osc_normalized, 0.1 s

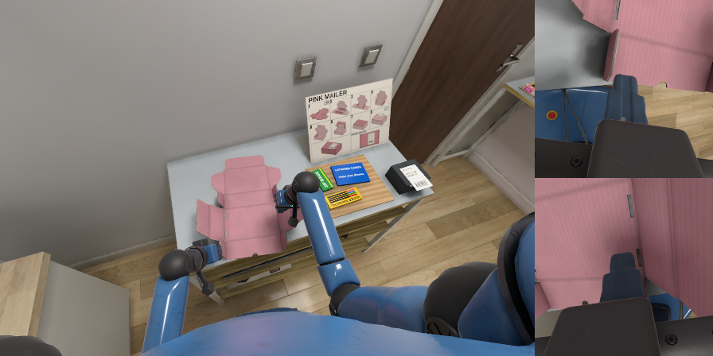R 491 -115 103, 17 25 -95, 0 -97 -26, 0. L 368 116 106, 40 -30 -87, 0 -94 33, 0. Base. Head -8 56. Camera 101 -10 887, 56 -8 -83, -14 -99 0

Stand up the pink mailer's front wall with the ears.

[0.130, -0.010, -0.002, -0.021, 0.051, 0.020, 1.00, -0.033, 0.013, -0.031, 0.023, -0.133, 0.053, 0.99, 0.000, 0.000, 0.000, 0.000, 0.000]
